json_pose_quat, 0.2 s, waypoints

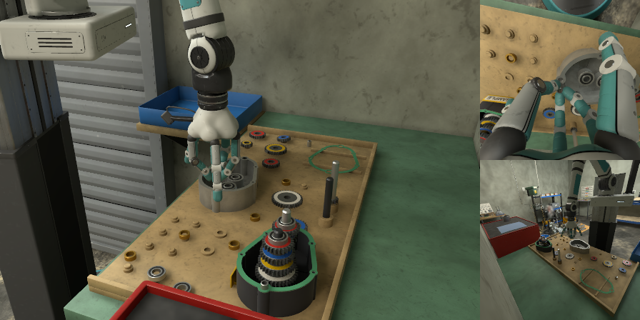R 422 -189 105, 0 0 -100, 89 46 0, 8, tips 0 -11 147, 91 -29 145, 7 9 147, -8 10 146, -91 -29 145. Base. Camera 527 -1002 527, -6 90 -43, 100 6 0
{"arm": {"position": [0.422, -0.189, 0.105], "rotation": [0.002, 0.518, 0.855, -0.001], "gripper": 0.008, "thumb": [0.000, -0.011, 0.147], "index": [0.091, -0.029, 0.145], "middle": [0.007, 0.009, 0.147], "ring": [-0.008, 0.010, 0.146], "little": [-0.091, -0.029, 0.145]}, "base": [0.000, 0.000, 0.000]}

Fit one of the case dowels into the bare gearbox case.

{"arm": {"position": [0.422, -0.187, 0.098], "rotation": [0.001, 0.518, 0.855, 0.001], "gripper": 0.000, "thumb": [0.000, -0.005, 0.143], "middle": [0.002, 0.005, 0.143], "ring": [-0.004, 0.005, 0.143]}}
